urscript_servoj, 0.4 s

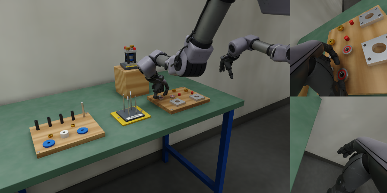R joints 20 0 75 163 55 -172, 612 -204 945, 4 -22 -97, 99 -12 7, 96, tips 15 -12 123, 26 105 124, 5 106 125, -16 106 122, -40 102 103. L joints 21 7 65 39 -67 -63, 547 241 883, 0 0 -100, -61 79 0, 22, tips 15 -21 108, 23 -72 110, 5 -43 74, -11 -40 66, -27 -37 60. Torso joints 644. Base. Camera -494 620 1365, 88 -25 -40, -28 -96 -3
servoj([0.3483, 0.0005, 1.3083, 2.8409, 0.9683, -3.0066]) # right
rq_move(0) # right
set_thumb([0.015, -0.012, 0.123]) # right
set_index([0.026, 0.105, 0.124]) # right
set_middle([0.005, 0.106, 0.125]) # right
set_ring([-0.016, 0.106, 0.122]) # right
set_little([-0.040, 0.102, 0.103]) # right
servoj([0.3746, 0.1154, 1.1338, 0.6758, -1.1657, -1.0972]) # left
rq_move(196) # left
set_thumb([0.015, -0.021, 0.108]) # left
set_index([0.023, -0.072, 0.110]) # left
set_middle([0.005, -0.043, 0.074]) # left
set_ring([-0.011, -0.040, 0.066]) # left
set_little([-0.027, -0.037, 0.060]) # left
set_torso([0.644])
set_base([0.000, 0.000, 0.0000])

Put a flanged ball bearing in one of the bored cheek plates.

servoj([0.3863, 0.1143, 1.0836, 0.6850, -1.1348, -1.1250]) # left
rq_move(195) # left
set_middle([0.005, -0.043, 0.075]) # left
set_little([-0.027, -0.037, 0.059]) # left
set_base([0.000, 0.000, 0.0004])
